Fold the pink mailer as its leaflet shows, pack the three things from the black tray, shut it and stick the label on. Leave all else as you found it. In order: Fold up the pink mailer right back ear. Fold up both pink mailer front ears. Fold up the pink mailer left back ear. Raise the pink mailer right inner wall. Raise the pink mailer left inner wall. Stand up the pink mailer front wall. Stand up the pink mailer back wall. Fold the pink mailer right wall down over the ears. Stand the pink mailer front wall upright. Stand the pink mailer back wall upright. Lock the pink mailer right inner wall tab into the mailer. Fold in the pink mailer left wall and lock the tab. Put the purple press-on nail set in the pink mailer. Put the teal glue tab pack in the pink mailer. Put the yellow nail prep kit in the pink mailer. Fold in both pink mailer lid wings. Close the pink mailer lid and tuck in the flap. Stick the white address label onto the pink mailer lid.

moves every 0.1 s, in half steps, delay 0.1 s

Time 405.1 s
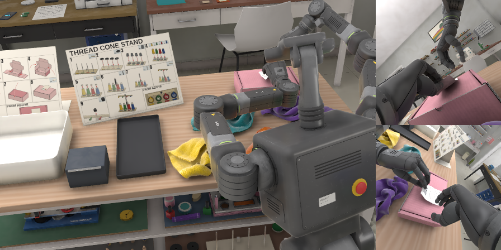C533 R595678631497599488400498507028t515525624i521569626m504568626r488569622l472571610e649650569 L579683615492558581505582443000t516459623i521450625m504450624r488457619l473451609e510673529

R432520495e455496512
R432520495500500498500
R440524495
R452526496
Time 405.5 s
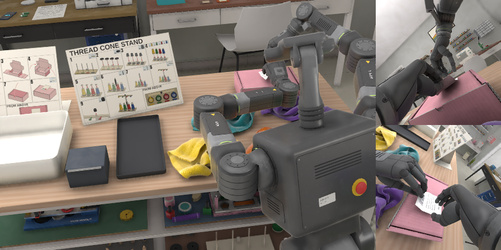C533 R583681631498599488400499507028t515525624i521569626m504568626r488569622l472571610e643650570 L578683615492558581505582443000t516459623i521450625m504450624r488457619l473451609e510673529

R472530495 L500502500
R488530495
R498530496 L498502500
R500528496 L498502500
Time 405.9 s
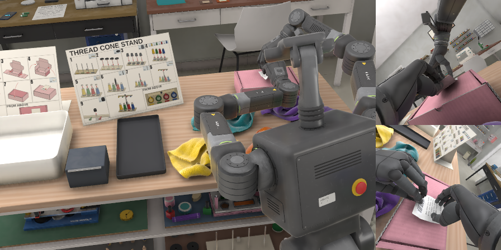C533 R578687631498599488400499507028t515525624i521569626m504568626r488569622l472571610e640652572 L579683615492558581505582443000t516459623i521450625m504450624r488457619l473451609e510673529

R500520496
hold
hold
Lt502478490i498518491m501510494
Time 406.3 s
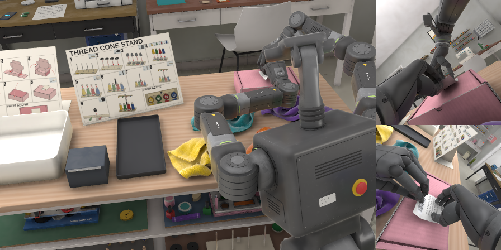C533 R578688631498599488400499507027t515526624i521569626m504568626r488569622l472571610e641653572 L579683615493558581505582443000t516459623i521450625m504450624r488457619l473451609e510673529

Lt500492497i499506497m500504498
Lt500501500i500499500m499500500r500499500l500499500
Rm499501500 Lt499501500i500499500m498499500r500498500l500498500
Rt499500501 Lt500502500i500498500m500498500r500497500l500497500
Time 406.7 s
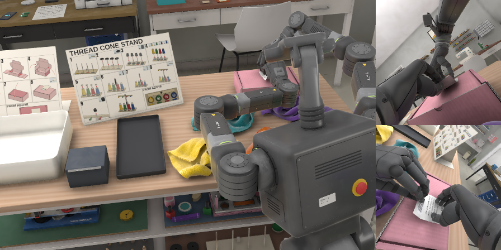C533 R578689631498599488400499507028t515525624i521569626m504567625r488569622l472571610e640653572 L578683616492558581505582443000t516461624i521449625m505449625r488457619l473451609e511673529

Rt499500501m499502500 Lt500501500i500498500m500497500r500497500l500497500
hold
Lt499499499
Lt499500499i500498500m500498500r499498500l500498500
